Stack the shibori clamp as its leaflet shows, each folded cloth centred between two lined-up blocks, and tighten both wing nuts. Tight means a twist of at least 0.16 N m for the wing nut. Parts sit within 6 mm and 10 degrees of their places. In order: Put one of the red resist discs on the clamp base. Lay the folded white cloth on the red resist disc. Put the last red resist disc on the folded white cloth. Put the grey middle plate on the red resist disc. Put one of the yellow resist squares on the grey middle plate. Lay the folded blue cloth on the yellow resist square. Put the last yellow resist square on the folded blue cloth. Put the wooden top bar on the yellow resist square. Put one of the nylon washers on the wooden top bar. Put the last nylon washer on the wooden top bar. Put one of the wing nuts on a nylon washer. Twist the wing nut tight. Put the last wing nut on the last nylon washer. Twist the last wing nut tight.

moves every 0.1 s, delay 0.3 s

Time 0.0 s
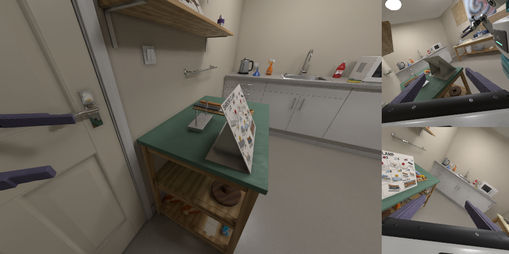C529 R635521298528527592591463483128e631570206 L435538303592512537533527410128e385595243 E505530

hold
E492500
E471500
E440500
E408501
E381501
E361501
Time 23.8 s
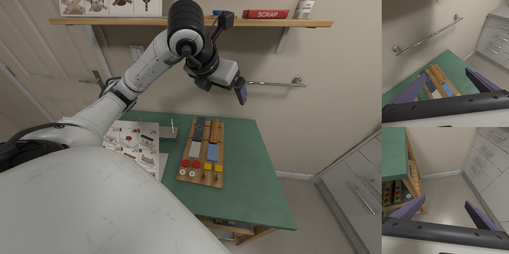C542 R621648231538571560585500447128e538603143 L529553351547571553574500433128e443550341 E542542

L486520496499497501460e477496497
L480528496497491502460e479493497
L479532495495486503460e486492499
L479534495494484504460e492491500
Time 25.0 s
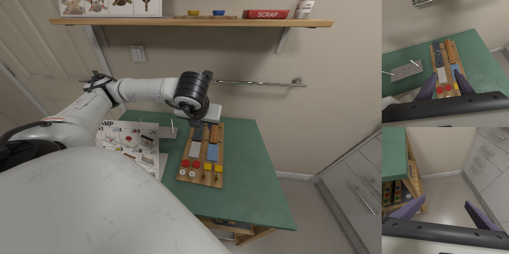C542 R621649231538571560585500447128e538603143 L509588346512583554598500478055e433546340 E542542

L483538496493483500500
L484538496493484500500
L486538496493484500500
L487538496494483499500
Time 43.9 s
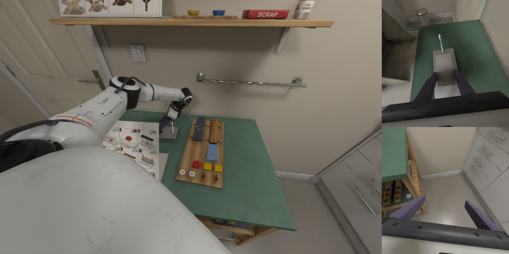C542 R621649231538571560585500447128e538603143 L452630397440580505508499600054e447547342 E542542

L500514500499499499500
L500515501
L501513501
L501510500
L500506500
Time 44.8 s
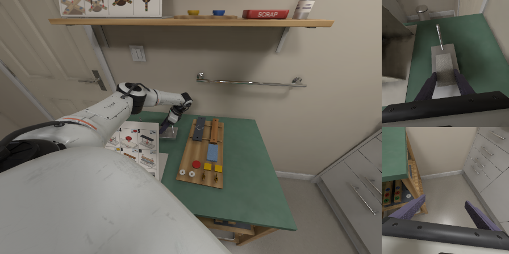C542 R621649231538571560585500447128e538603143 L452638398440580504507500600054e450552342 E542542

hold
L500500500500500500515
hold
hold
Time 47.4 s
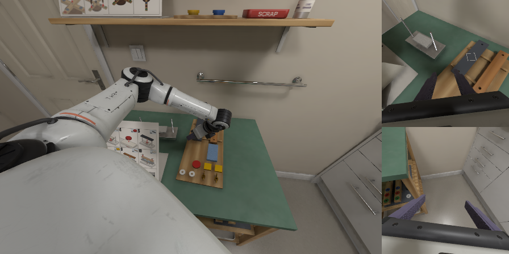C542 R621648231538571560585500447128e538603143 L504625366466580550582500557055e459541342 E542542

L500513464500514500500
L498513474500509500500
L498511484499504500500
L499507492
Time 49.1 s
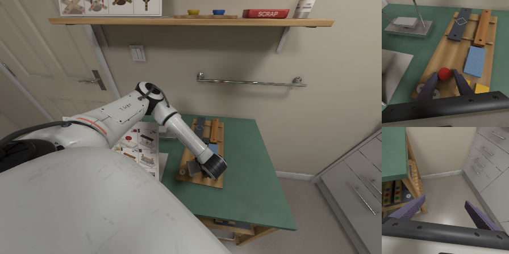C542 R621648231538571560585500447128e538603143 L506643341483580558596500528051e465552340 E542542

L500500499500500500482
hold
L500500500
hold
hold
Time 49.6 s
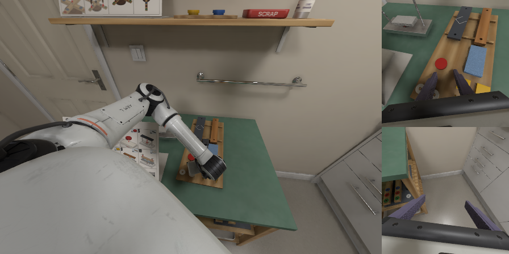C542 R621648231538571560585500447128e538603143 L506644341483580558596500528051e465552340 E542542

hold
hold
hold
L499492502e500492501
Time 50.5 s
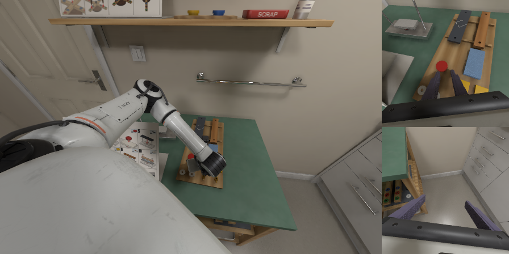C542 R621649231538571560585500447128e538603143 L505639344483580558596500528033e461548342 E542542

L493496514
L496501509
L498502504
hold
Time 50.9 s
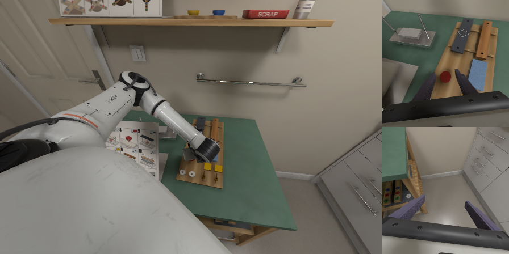C542 R621649231538571560585500447128e538603143 L501634352484580557596500528061e453544343 E542542

hold
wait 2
L500508500500500500496
L500516500
L499519500
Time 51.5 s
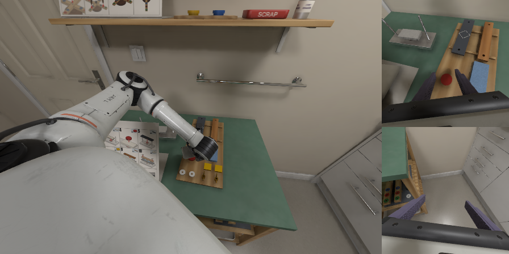C542 R621649231538571560585500447128e538603143 L500634353483580558596500528061e453544343 E542542

L500518499e507507499
L501514500
L500509500
hold
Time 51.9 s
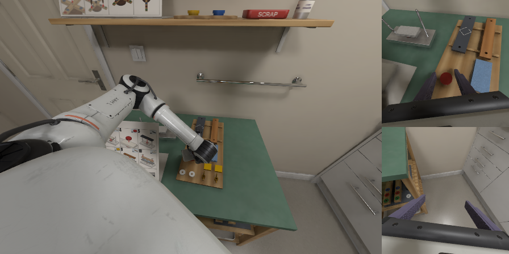C542 R621649231538571560585500447128e538603143 L500641353483580558596500528057e455547342 E542542

L500501500
L500500500500500500476
L500500500
hold
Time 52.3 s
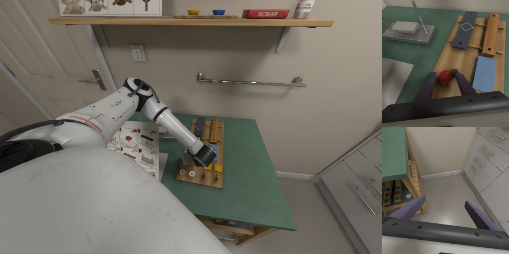C542 R621648231538571560585500447128e538603143 L500644353483580558596500528057e456548342 E542542

hold
hold
hold
hold
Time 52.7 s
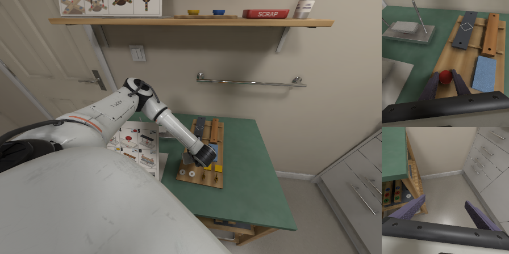C542 R621648231538571560585500447128e538603143 L500644353483580558596500528042e456548342 E542542

hold
L499488502
L498475504500499500500
L494464511500494500500
L488458518500490500500e484476501
L483458524500489501500
L479461529500489501500
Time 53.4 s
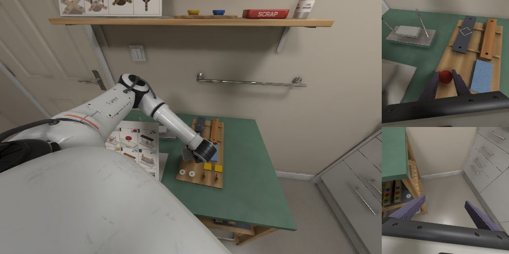C542 R621648231538571560585500447128e538603143 L499634355482580557595499531042e451544343 E542542

L473466532500488500500
L470470534501488500500
L467475534501489501500
L465479535501489501500
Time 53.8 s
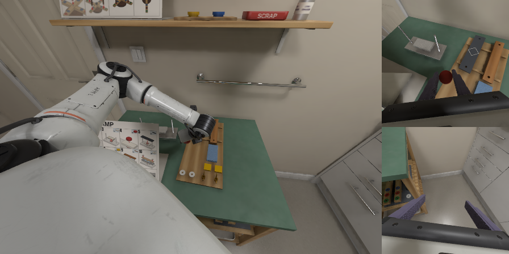C542 R621650231538571560585500447128e538603143 L490618367472580552588500547042e440535342 E542542

L461485534500488500500
L459490533500488500500
L457497532501489500500e481500493
L456505529501489500500e485500494
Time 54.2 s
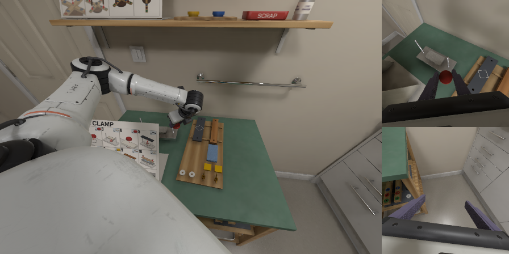C542 R621649231538571560585500447128e538603143 L474609382463580547578500562042e428533339 E542542

L459515525501489500500
L463523520501490500500
L471531514501491501500
L480535509500491500500
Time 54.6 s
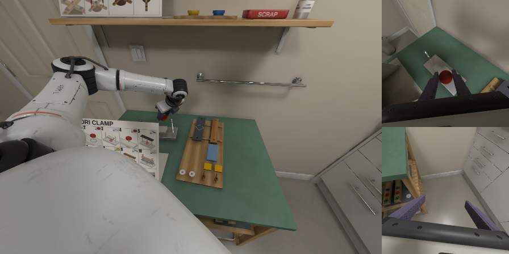C542 R621649231538571560585500447128e538603143 L455610395455580540566500575042e421533337 E542542

L490531504500494500500
L497522501
L500511500
hold
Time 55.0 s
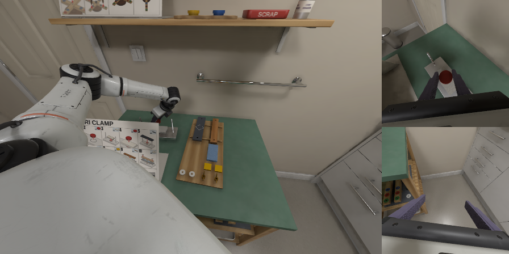C542 R621649231538571560585500447128e538603143 L445624399450580533556500583042e424538338 E542542

hold
hold
hold
L500507499
L500514499
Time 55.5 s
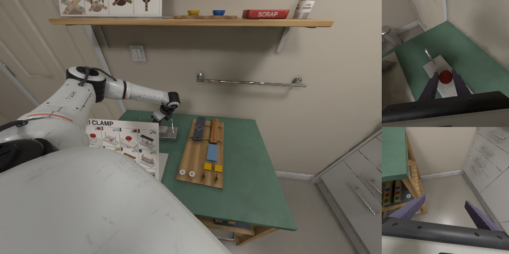C542 R621649231538571560585500447128e538603143 L446627399450580534556500583042e424539338 E542542

L500515500
L500512500
L500509500
L500506499
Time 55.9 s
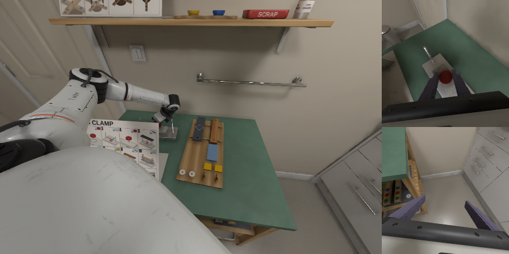C542 R621649231538571560585500447128e538603143 L445632399450580534556500583042e426540338 E542542

L501503500
hold
L500500500
hold
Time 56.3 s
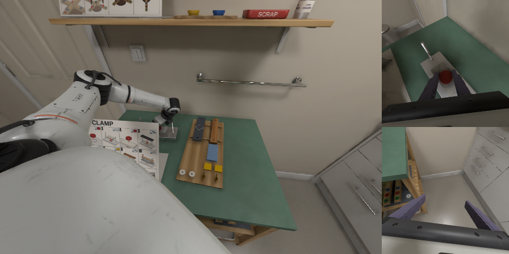C542 R621649231538571560585500447128e538603143 L446634399450580534556500583042e427542339 E542542

L500500500500499500516
hold
L500500500500500500500
hold
hold
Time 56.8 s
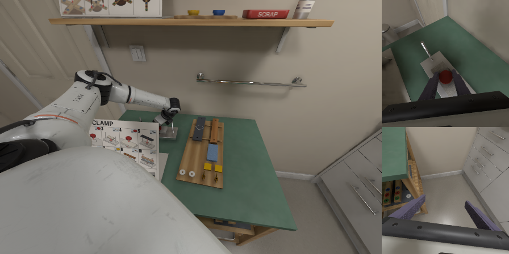C542 R621649231538571560585500447128e538603143 L446634399450580533556500583042e427542339 E542542

hold
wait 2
L503490502500501500500
L506479506500503500517
L512473511500508500500
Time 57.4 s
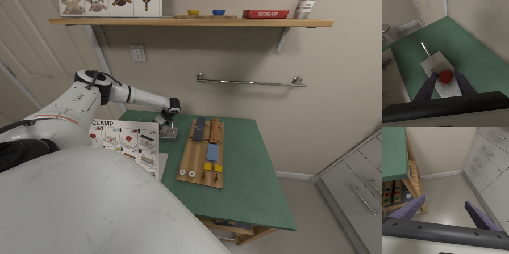C542 R621649231538571560585500447128e538603143 L446634399450580534556500583058e427542339 E542542

Re500500499 L518473515500513500500e499488500
L525476517500516500500
L530479518500517500500
L532483517500517500500
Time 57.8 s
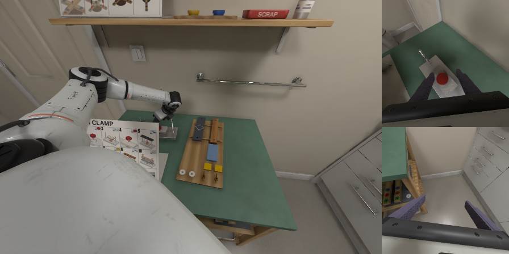C542 R621649231538571560585500447128e538603143 L451624404455580539565500576075e426538338 E542542

L534486516500517500500
L536490513501517500500
L539494510501517500500
L540499507500517500500
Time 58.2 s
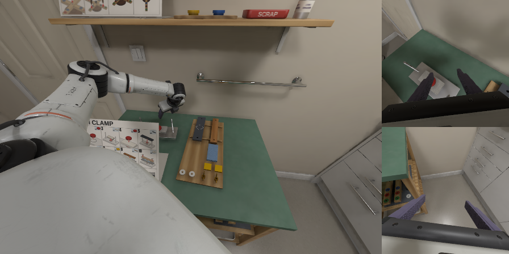C542 R621648231538571560585500447128e538603143 L465616411466580549583500556075e429535339 E542542

L539503505500517500500e514497503
L539506501500517500500
L539509498500517499500
L537513494500517499500
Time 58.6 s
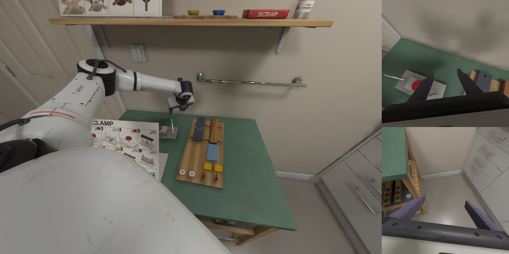C542 R621648231538571560585500447128e538603143 L482615415480580557594500533075e435534341 E542542

L536515492500517500500
L535518490500517500500
L533520489500517499500
L528521487500515499500
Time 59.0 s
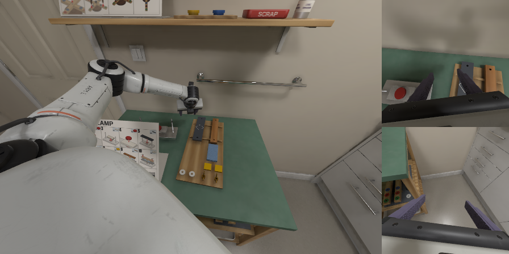C542 R621648231538571560585500447128e538603143 L498620412495580560600501508075e440536342 E542542

L524521487500514500500
L517519490500510500500e509505501
L510515494
L505508497500501499500
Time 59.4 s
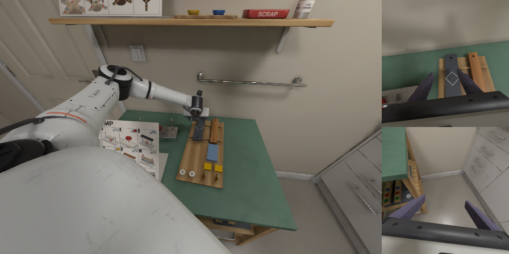C542 R621648231538571560585500447128e538603143 L511629407509580559599500484075e444540342 E542542

hold
hold
hold
hold
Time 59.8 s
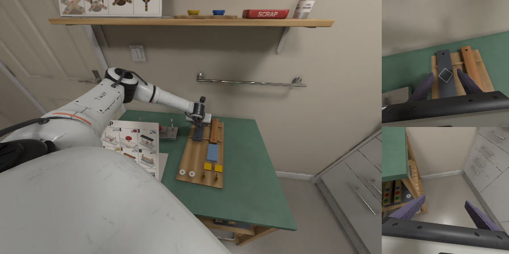C542 R621649231538571560585500447128e538603143 L514634405512580559598500481075e446541343 E542542

L500508500500500500496
L499516500
L500519500
L500517500
L500513500
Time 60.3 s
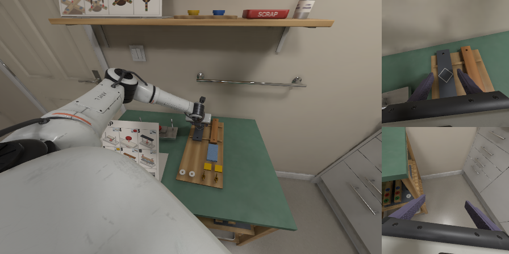C542 R621649231538571560585500447128e538603143 L514636405512580559598500481075e447543343 E542542

L500509500
L501505500
hold
hold
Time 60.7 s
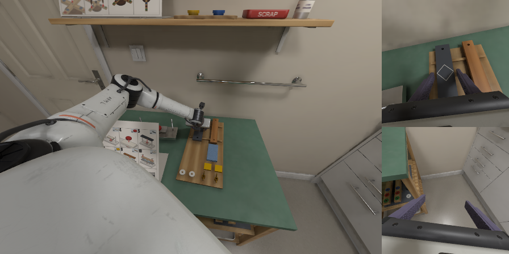C542 R621649231538571560585500447128e538603143 L514643405512580559598500481071e449547342 E542542

L500499500500501500476
hold
L500500500500500500500
hold
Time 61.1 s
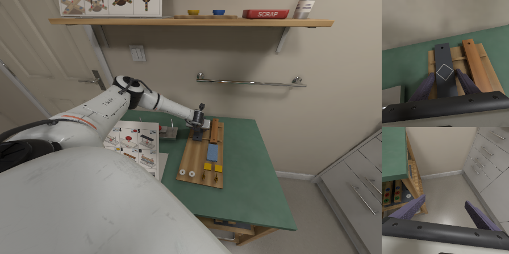C542 R621649231538571560585500447128e538603143 L514644405512580559598500480071e449547342 E542542

hold
hold
hold
hold
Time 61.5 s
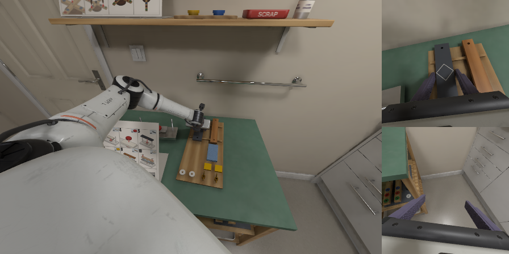C542 R621649231538571560585500447128e538603143 L514644405512580559598500480056e449547342 E542542

L499489500500498500500
L498477500500495500500
L498471500500490500500
L497472499500485500500e507486501
L496474499500483500500
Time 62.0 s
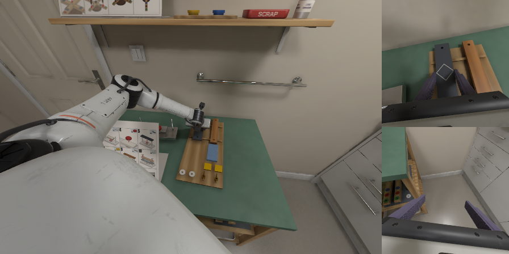C542 R621648231538571560585500447128e538603143 L514639405510580559599500483056e447545342 E542542

L494475499501482500500
L492476499501482500500
L489476499500482501500
L487477498500482500500
